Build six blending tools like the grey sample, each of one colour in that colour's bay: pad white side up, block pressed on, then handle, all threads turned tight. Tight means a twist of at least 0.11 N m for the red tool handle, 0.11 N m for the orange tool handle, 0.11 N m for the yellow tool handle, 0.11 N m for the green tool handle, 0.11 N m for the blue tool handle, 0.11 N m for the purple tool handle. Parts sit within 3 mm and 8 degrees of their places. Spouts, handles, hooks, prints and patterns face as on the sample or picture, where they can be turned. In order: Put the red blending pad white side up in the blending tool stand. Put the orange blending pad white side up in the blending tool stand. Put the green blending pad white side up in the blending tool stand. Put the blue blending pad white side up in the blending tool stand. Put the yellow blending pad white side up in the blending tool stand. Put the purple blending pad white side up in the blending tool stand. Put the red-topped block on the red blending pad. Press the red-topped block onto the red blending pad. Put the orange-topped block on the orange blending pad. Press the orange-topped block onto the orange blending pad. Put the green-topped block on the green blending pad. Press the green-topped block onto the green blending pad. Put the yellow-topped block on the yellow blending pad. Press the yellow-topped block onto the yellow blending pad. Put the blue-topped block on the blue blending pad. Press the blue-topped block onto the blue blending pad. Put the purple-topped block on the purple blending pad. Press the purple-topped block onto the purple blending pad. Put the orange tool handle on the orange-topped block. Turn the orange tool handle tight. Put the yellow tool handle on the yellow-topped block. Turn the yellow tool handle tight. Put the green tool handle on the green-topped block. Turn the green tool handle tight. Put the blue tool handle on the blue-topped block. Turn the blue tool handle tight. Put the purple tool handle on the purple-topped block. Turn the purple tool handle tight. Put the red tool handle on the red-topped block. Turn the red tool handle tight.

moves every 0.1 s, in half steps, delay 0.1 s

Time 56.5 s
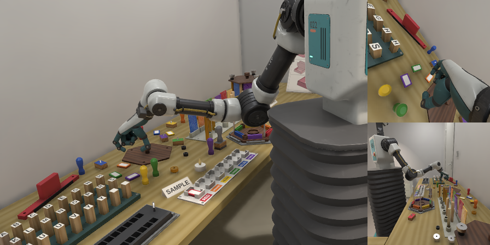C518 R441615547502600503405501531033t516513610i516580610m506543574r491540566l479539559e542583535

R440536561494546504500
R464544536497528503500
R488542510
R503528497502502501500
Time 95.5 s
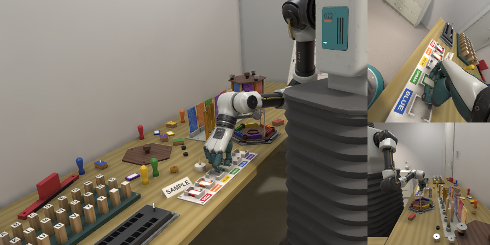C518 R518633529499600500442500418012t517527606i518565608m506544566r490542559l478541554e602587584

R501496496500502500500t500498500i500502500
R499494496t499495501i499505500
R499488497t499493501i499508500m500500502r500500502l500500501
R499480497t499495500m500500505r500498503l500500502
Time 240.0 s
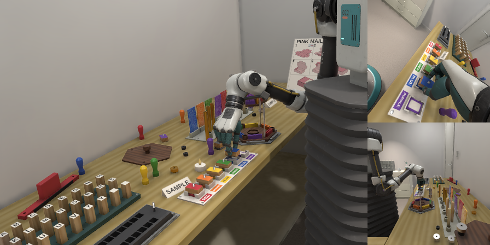C518 R528621541500600500443500418011t515529624i515566625m506545563r490542556l478542551e614596569

hold
R500504500
R500510500
R500512500500498500500
R501512498
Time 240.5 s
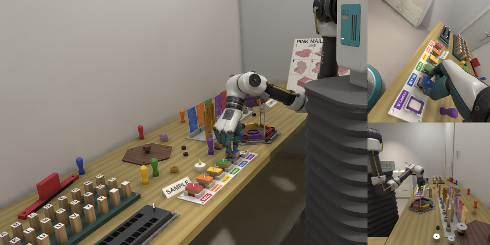C518 R527622542500600500443500418011t515529624i515566625m506545563r490542556l478542551e614596569

R501510498
R501508498
hold
R501502498
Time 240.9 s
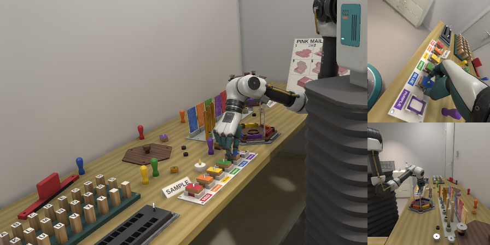C518 R527625542500600500444500417011t515530624i515566625m506545563r490542556l478542551e615596569

hold
hold
R501496498499502502500t501514496i503485496
R501496498500504500500t500505499i501495499
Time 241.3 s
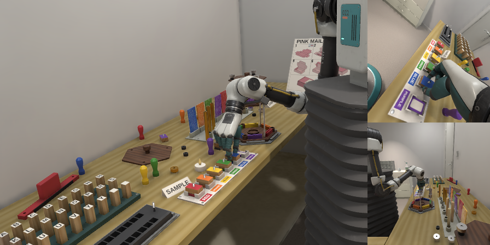C518 R527625542500600500444500417011t515530624i515566625m506545563r490542556l478542551e615596569

Rt500499500i500501500
R501494498t500497500i499503500
R499490497502498501500t500495500i500504500
R496484499
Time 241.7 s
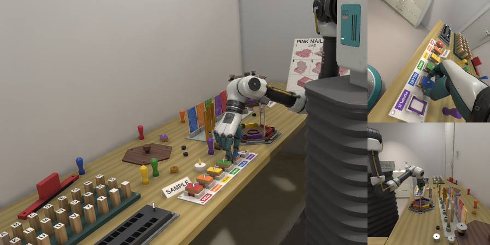C518 R528624542500600500442500418015t514527624i515569626m506545563r490542556l478542551e615596569

R496480499499498502500t500496500m500499502r500499502l500500501
R499482497m500499506r500499504
R501488498m500498507l501498505
Rt501499500m500499507r500499506l501499503
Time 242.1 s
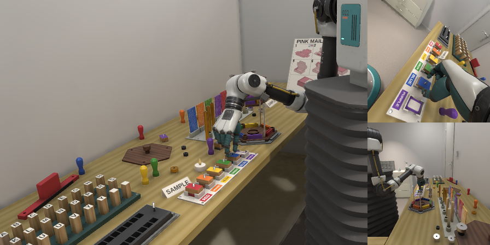C518 R527621542499600500443499418020t514523624i515571626m506544566r490541559l478541552e614596569

Rm500500506r500499505l501497504
Rm500500502r500499505l501498503
Rt500506500i500493500m500501503l500499504
Rt500512500i500487500
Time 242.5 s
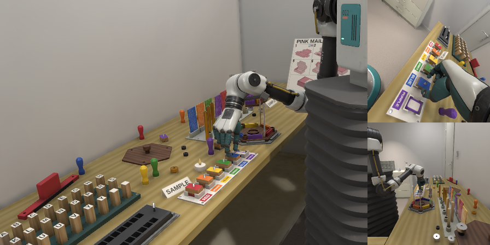C518 R527621542500600500443499418020t515523624i515572626m506543572r490540565l479538558e614596570

Rt500509500i500491500
Rt500506499i500493498m500500499l500501500
Rt500502500i500497500m500499500
R501502498t500504499i501494499m500500499
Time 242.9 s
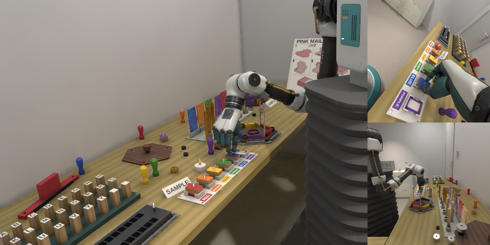C518 R527621542500600500443499418003t515533624i516559625m506544574r490540566l478539559e614596570

R501504498t501510497i502488496m500500497r500500498l501500498
R501506498t500502499i500497499m499500500r499500500l501500500
R501508498t499498501i499505501m500500501r500500501
R501512498t500499500i500501500r500500501l500500501
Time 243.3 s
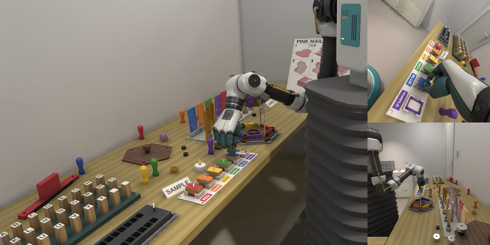C518 R527622541499600499443499418000t516537623i516554624m506544573r490540565l479539558e614596569

R503518499t500506498i501494498m500500498r500501498l500500499
R501524498t501512496i502487495m500500497r500500497l500500497
R502528501t502515495i503485494m500500497r500500497
R502530501m500500497r500500497l501501497
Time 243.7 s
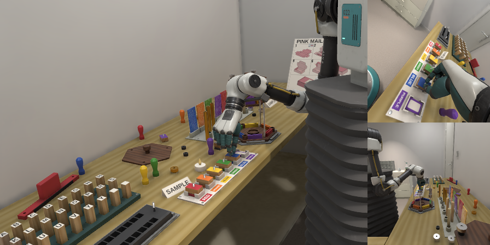C518 R527622541498600499443499418000t515537622i517553623m506544571r490540563l479539557e614596569

R502532501m500500497r500500497
R503534499i501488495m500500497r500500497l501501498
Rt500512496i501489495m500500497r500500497l500500498
Rt500511497i501490496m500500497l500500498
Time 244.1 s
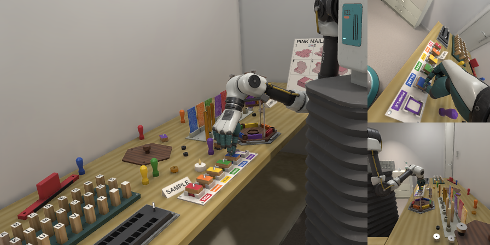C518 R527622541498600499443499418000t516538622i517553623m506544568r490540560l479540554e613596569

Rt501510497i501491497m500500497r500501497l500500498
Rm500500497l500501498
Rt501509497i501492497
R502532501t501507498i501495498
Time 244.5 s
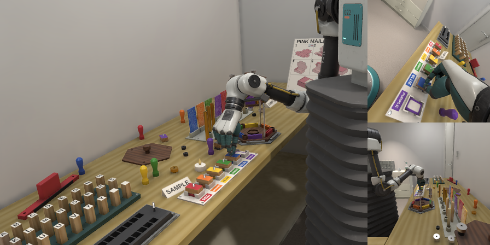C518 R527622541499600499443499418000t515537622i517552623m506544564r490541557l478541551e613596569

R504518501501500496500t500503499i500498499m500500501
R504504501t500499500i500501500r500500501l500499501
R502490501t500497500i500503500
R503478499t500496500i499503500
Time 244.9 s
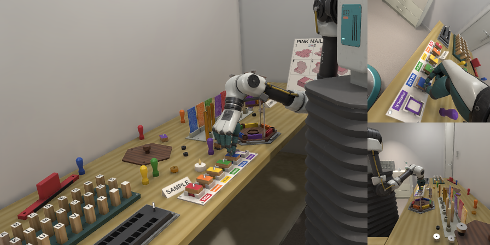C518 R527622542501600500443500418000t515536622i517554623m506544565r490541557l478540552e613596569

R503472497502500501500
R501474496t500498501i499504501m500500502r500499502l501500501
Rt500498501i499506501m500498504r500499504l500500503
Rt500497502i499506502m500498504l500499503
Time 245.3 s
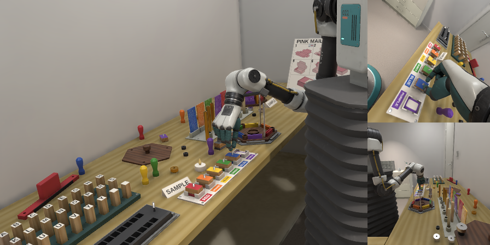C518 R527617541500600501443501418003t515533623i516559624m506544567r491540560l479540554e612596569

R500498500i499505501m500498504r500499503
Rt500498501m500500502r500500502l500500502
R497496501t500494500i500507500m500500502r500500502
R481486519500506500500t500491500i500509500m500500502r500500502l501500502
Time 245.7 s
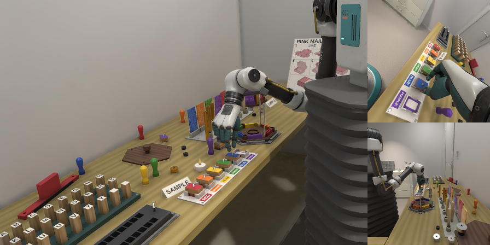C518 R527617542500600501443501418009t515529624i515564625m507542571r491540563l478540556e612596569

R460476541500512500500m500500502r500500503l501499503
R441468564500518500500m500501502
R430466577500522500500
R426472582500524500500m500501502
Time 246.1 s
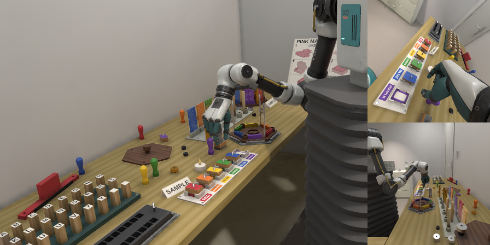C518 R518613552501600501436501424020t515522624i515572625m507542573r491540566l479539559e605593582

R426480582499524502500
R424488583499524502500
R424494583499524502500
R423498585502524501500
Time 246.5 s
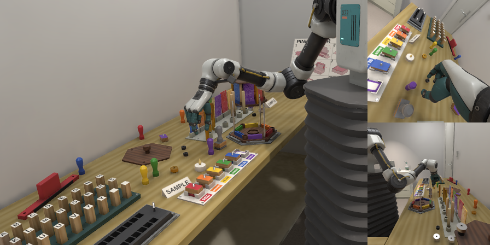C518 R500609572501600500422500438021t515521624i515572625m507543575r491540566l479539559e593581601

R424500583502524501500
R423500585501524503500
R424500583501524503500
R425500584502524501500
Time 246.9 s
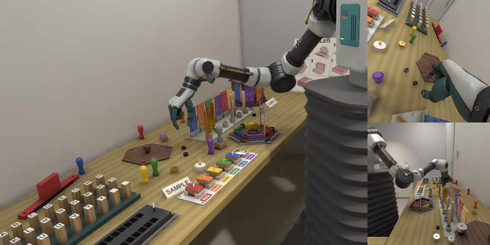C518 R483610591501600500412500452021t515521624i515572625m507543575r491540566l479539559e582575602

R424504583502524501500
R427514580502524501500
R435528570501522503500
R462538542
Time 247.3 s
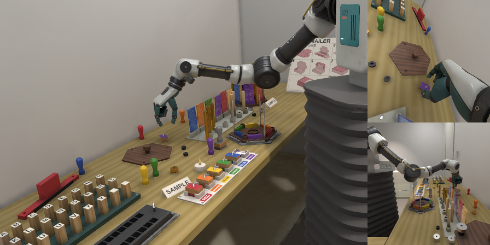C518 R468613608501600499405500468021t515521624i515572625m507543575r491540566l479539559e567569597

R486542514502504501500
R500530500
R503512497
hold
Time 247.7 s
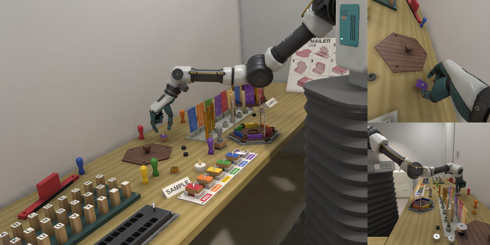C518 R465620611500600499405500470021t515521624i515572625m507543575r491540566l479539559e563568594

hold
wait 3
R505494498
hold
hold
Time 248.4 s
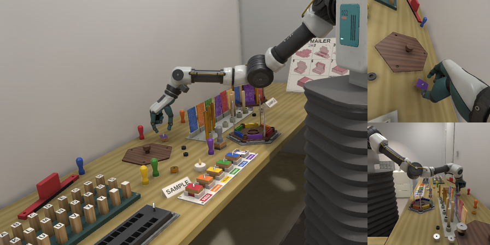C518 R466620611500600500405500470021t515521624i515572625m507543575r491540566l479539559e564568595

hold
R503512499502502501500
R503528499
R503536497
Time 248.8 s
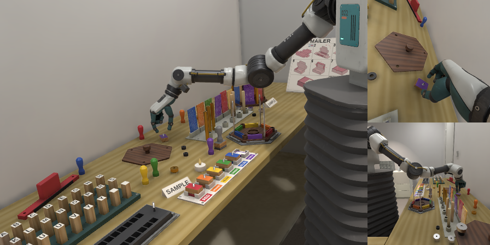C518 R466622611500600500404501471021t515521624i515572625m507543575r491540566l479539559e564568594

R501530496499500502500
R503518497
hold
hold
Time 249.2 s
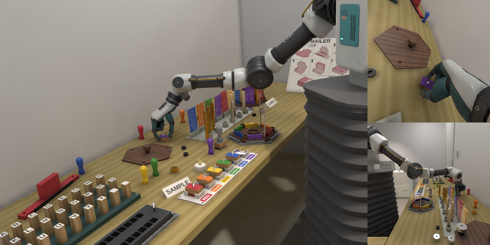C518 R466628611500600500404500471021t515521624i515572625m507543575r491540566l479539559e563569592

R503496499
hold
hold
Rt500505500i500496500
hold
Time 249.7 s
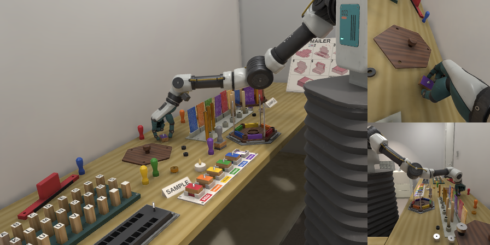C518 R466628611500600500404500471020t515522624i515571625m507543575r491540566l479539559e563568592

Rt500505500
Rt500504500i500496500
Rt500504500
Rt500504500i500496500
Rt500504499i500497499m500500499
Rt501511497i501489497m500500497r499501498l500501498
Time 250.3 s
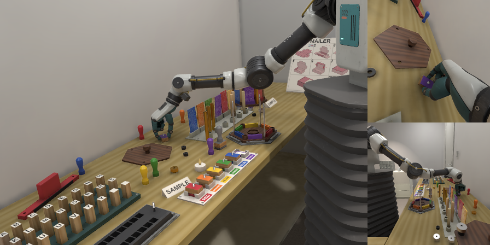C518 R466628611500600500404500471012t515528625i515567625m507543574r491540566l479539559e563568592

Rt502518494i503482494r500500497
Rt502518494i503482494m500500497r500500497l501500497
Rt502519494i503481494m500500497r500500497l501500498
Rm500500497r500500497l501500498
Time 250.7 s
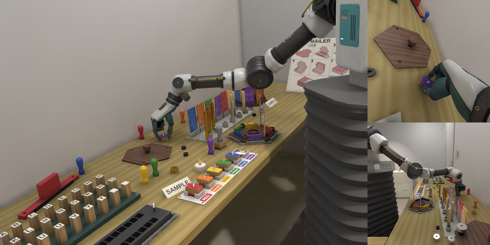C518 R466628611500600500404500471010t515529624i516566625m507543571r490540563l479539557e563568592

Rm500500497r500500497l500500498
Rm500500497r500500497l500500498
hold
R503492497m500500497r500501497l500501498
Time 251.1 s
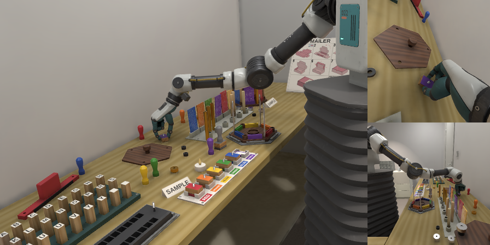C518 R466628611500600500404500471010t515529624i516566625m507543567r491540559l479540554e563568592

R506470496
R511448493502498501500
R531438477500492500500m500501498r499501499l500501499
R556440456500486500500
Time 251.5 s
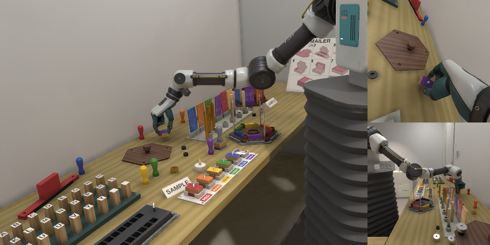C518 R468620609499600501405500468010t515529624i516566625m507544564r490541557l479541552e568571596

R573446443500482500500
R581454433498478499500m500501499r500501499l500501499
R587460429498476499500
R589462428498476499500
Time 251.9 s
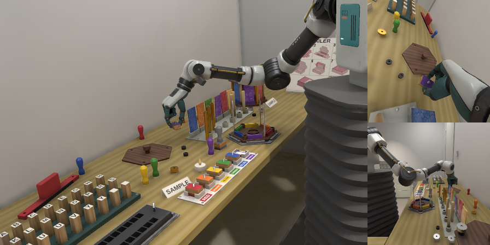C518 R484611596499600501411499455011t515529624i516566625m507545563r490542556l478542551e584574606

R588464427498476499500
R588468427499476497500
R590474426499474497500
R590478426498474499500
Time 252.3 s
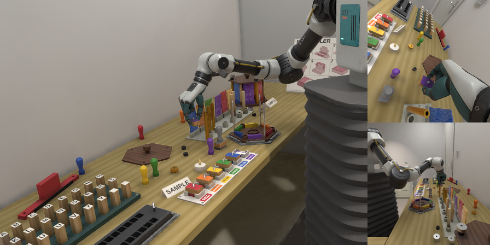C518 R503604581499600501420500440011t515529624i516566625m507545563r490542556l478542551e597571616

R590486426498476499500
R588496425498476499500
R588510427499476497500
R586524427499476497500
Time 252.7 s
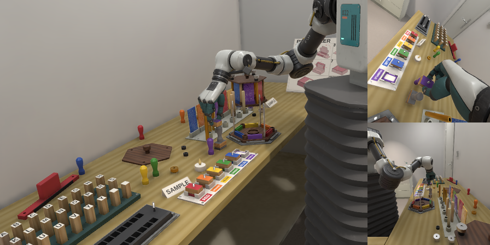C518 R521604566499600500432499427011t515529624i516566625m507545563r490542556l478542551e608570618

R577542434500478500500
R568558439500480500500
R546560459500486500500
R520554480
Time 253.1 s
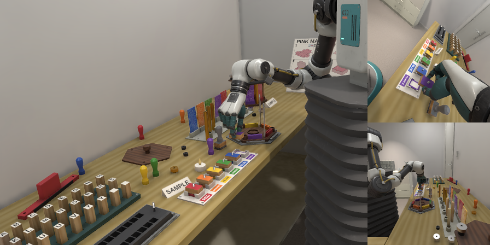C518 R535615554499600500442499418011t515529624i516566625m507545563r490542556l478542551e621585600

R504538495
R498518499
hold
R499498497
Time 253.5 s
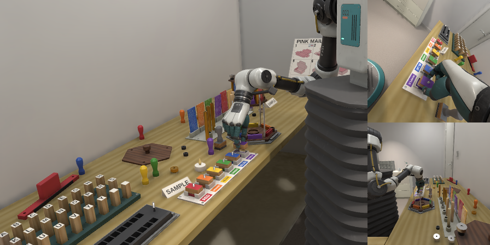C518 R536620554499600500443499418011t515529624i516566625m507545563r490542556l478542551e623587596

hold
hold
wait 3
R496500499
hold
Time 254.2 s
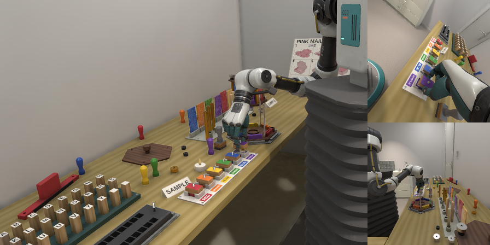C518 R536620554499600500443499418011t515529624i516566625m507545563r490542556l478542551e623587596

hold
hold
R499504497
R499512497
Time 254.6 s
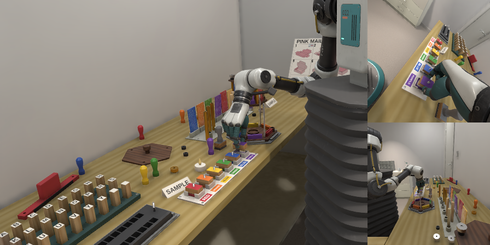C518 R535621554499600500443499418011t515529624i516566625m507545563r490542556l478542551e623587596

R499514497
R499512497501500498500
R499510497
R499508497
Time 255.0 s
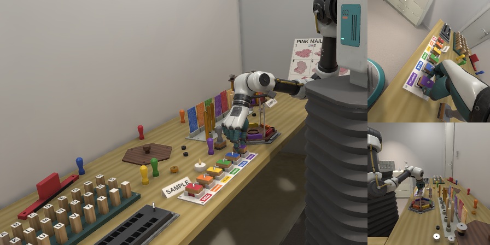C518 R535624554500600500443500418011t515529624i516566625m507545563r490542556l478542551e623588594

R501504498
hold
hold
hold
R499498497502502501500t501509498i501490498
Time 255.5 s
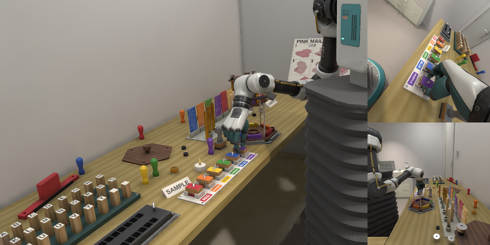C518 R535625554500600500443500418011t515529624i516566625m507545563r490542556l478542551e623588593

Rt499500500i500499500
R499496497500502500500t500498500i500502500
R499494497t500496500i500504500
R499490497500498500500t500494500i500506500m500499503r500499502l500499501
